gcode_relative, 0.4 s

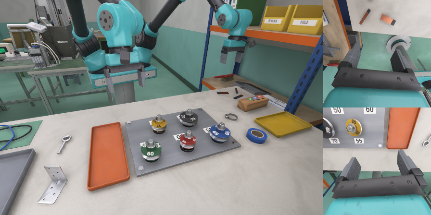R 723 -163 176, 17 0 -98, 0 -100 0, 94. L 642 430 170, 1 0 -100, -26 -97 0, 78. Camera 1194 -289 380, -75 41 -52, 48 88 0

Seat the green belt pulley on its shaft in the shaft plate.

M2
